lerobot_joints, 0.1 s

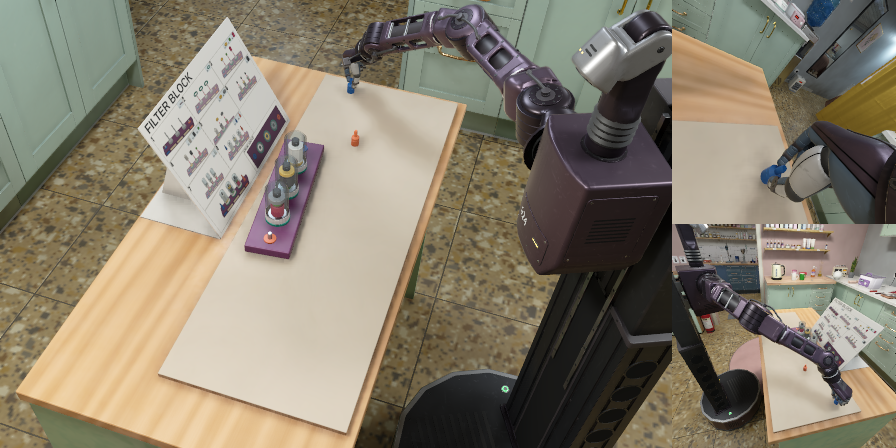R joints 77 86 -119 50 -97 31 -125, 291 -748 45, 0 1 -100, 31 -95 -1, 7, tips 13 25 104, 13 52 105, 5 37 62, -8 34 55, -17 33 50. Torso joints 685. Base. Camera 562 749 1168, -11 -67 -74, -99 13 4
{"j1.pos": 77.4, "j2.pos": 85.9, "j3.pos": -118.7, "j4.pos": 50.3, "j5.pos": -97.4, "j6.pos": 30.6, "j7.pos": -125.0, "grip.pos": 9, "thumb_x.pos": 12.7, "thumb_y.pos": 25.0, "thumb_z.pos": 104.4, "index_x.pos": 12.9, "index_y.pos": 52.1, "index_z.pos": 105.2, "middle_x.pos": 5.4, "middle_y.pos": 37.0, "middle_z.pos": 62.3, "ring_x.pos": -8.4, "ring_y.pos": 34.1, "ring_z.pos": 55.1, "little_x.pos": -17.4, "little_y.pos": 33.0, "little_z.pos": 49.9, "t1.pos": 685.4, "forward.pos": 0.0, "left.pos": 0.0, "turn_left.pos": 0.0}

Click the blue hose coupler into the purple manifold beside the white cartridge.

{"j1.pos": 77.3, "j2.pos": 85.9, "j3.pos": -118.7, "j4.pos": 50.2, "j5.pos": -97.1, "j6.pos": 30.5, "j7.pos": -125.2, "grip.pos": 1, "thumb_x.pos": 12.8, "thumb_y.pos": 29.0, "thumb_z.pos": 104.4, "index_x.pos": 13.9, "index_y.pos": 48.0, "index_z.pos": 105.2, "middle_x.pos": 5.4, "middle_y.pos": 37.3, "middle_z.pos": 62.4, "ring_x.pos": -8.6, "ring_y.pos": 34.5, "ring_z.pos": 54.9, "little_x.pos": -17.6, "little_y.pos": 33.0, "little_z.pos": 49.9, "t1.pos": 685.4, "forward.pos": -0.1, "left.pos": 0.0, "turn_left.pos": 0.0}
